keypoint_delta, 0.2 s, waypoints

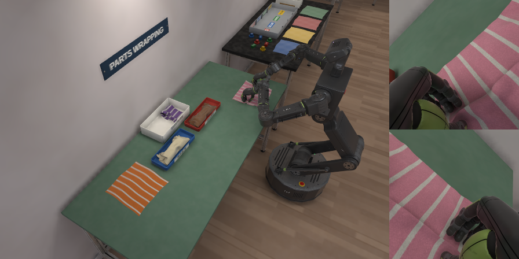R 478 1392 1780, -1 100 0, -91 -1 41, 22, tips 14 25 124, 21 63 125, 4 62 125, -13 59 122, -28 62 110. L 385 1392 1614, -1 100 1, 79 1 -61, 18, tips 15 -28 125, 21 -61 126, 4 -61 125, -13 -59 122, -28 -60 109. Base. Camera 1407, -1 73 69, 100 1 0

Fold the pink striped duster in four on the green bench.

R498505501493500504506500498t501503500i500496500m500496500r500495500l500494500 L499505500489500509505499497t500494500i500506500m500504500r500505500l500505500 B500500500
